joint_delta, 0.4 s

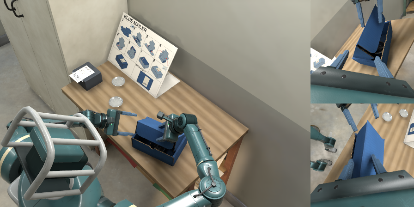R joints 86 30 -90 81 114 -63 104, 526 -28 152, -3 58 -81, 87 42 26, 52. L joints 31 51 -45 121 42 -37 148, 499 109 139, 67 -61 -42, -68 -27 -68, 78. Torso joints 357. Base. Camera -163 -496 1340, 52 38 -76, 58 -81 0

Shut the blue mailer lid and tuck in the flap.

R481558464634366639546499 L501605510531584552483500 T501 B500500500
